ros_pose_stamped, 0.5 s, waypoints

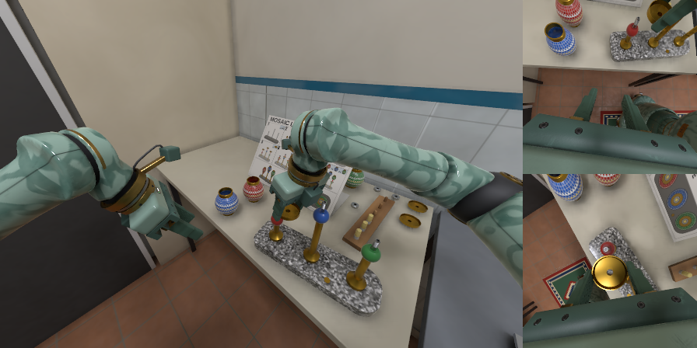R 511 -119 168, 24 10 -97, 40 -92 0, 57. L 483 97 180, 23 -45 -86, -89 -46 0, 45. Base. Head -8 32. Camera 214 -13 463, 84 -12 -53, -14 -99 0
right_pose: {position: {x: 0.5110, y: -0.1192, z: 0.1678}, orientation: {x: -0.971, y: -0.201, z: -0.129, w: 0.024}}
right_gripper: {position: 0.0574}
left_pose: {position: {x: 0.4834, y: 0.0972, z: 0.1801}, orientation: {x: 0.825, y: -0.501, z: 0.222, w: 0.137}}
left_gripper: {position: 0.0450}
base: {forward: 0.0000, left: 0.0000, turn_left: 0.000}
head: {pan: -0.139, tilt: 0.559}

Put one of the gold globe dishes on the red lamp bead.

right_pose: {position: {x: 0.5322, y: -0.1121, z: 0.1678}, orientation: {x: -0.971, y: -0.201, z: -0.129, w: 0.024}}
right_gripper: {position: 0.0463}
left_pose: {position: {x: 0.4840, y: 0.0971, z: 0.1796}, orientation: {x: 0.825, y: -0.501, z: 0.222, w: 0.137}}
base: {forward: 0.0000, left: 0.0000, turn_left: 0.001}
